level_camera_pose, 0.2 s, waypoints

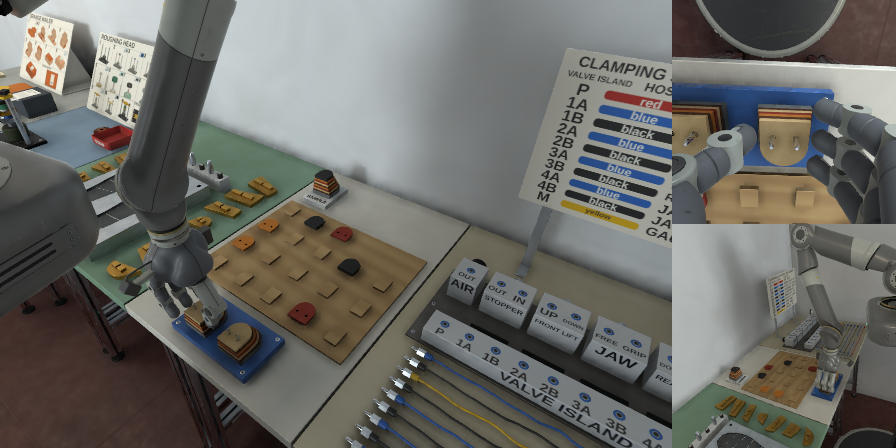R -251 585 514, 3 100 4, -79 0 61, 50, tips 0 -38 176, 30 35 178, 0 36 178, -30 35 178. Base. Camera 1451, 0 60 80, 100 -1 0
R437646379503600504421500561050t500500500i500500500m500500500r500500500 B500500500

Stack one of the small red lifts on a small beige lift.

R437645379503600504421500561051i500501500r500501500
